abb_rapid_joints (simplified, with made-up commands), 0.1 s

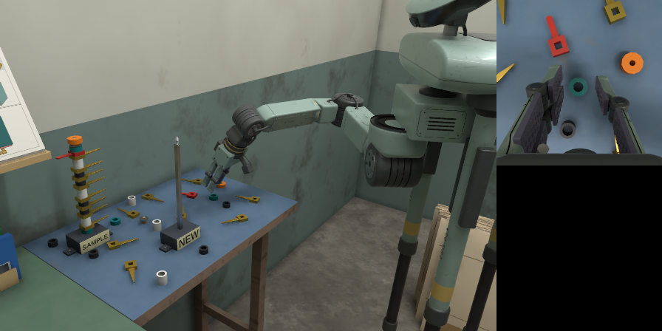R joints 83 95 -85 126 -111 83 -106, 693 -191 61, 42 -24 -87, -50 -87 0, 38. Torso joints 592. Base. Camera 481 966 608, 9 -92 -39, -99 -11 3
MoveAbsJ [83.2,94.8,-84.8,126.1,-110.9,83.0,-105.6], v10, fine, tool0;
g_MoveTo 38.4;
Set_torso [591.6];
Set_base [0.0,0.0,0.0];

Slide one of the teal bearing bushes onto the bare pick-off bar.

MoveAbsJ [82.9,94.2,-86.2,126.1,-112.3,82.5,-105.1], v60, fine, tool0;
Set_base [-0.1,-0.1,0.0];
